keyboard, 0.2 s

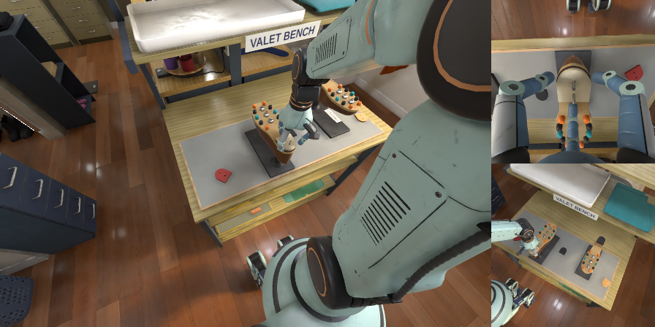R 146 467 394, -1 100 0, -99 -1 13, 67, tips 0 -41 147, 36 21 147, -36 20 147. Base. Camera 661, 0 84 54, 100 0 0

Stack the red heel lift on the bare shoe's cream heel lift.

> r1
